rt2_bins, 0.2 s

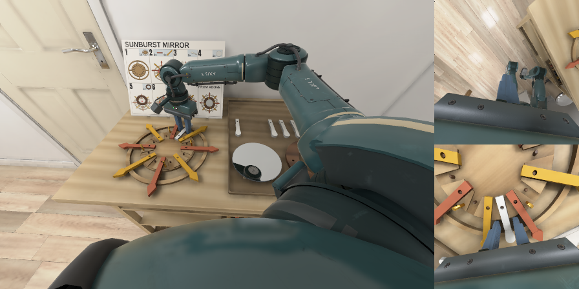R 523 -215 824, 0 0 -100, 89 46 0, 28. L 328 247 975, -2 -1 -100, -3 -100 1, 0. Base. Head -37 46. Camera 94 -49 1189, 56 -42 -72, -61 -80 0

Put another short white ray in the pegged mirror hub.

0 126 126 143 127 128 124 191 128 128 128 128 128 128 254 128 128 128 128 128
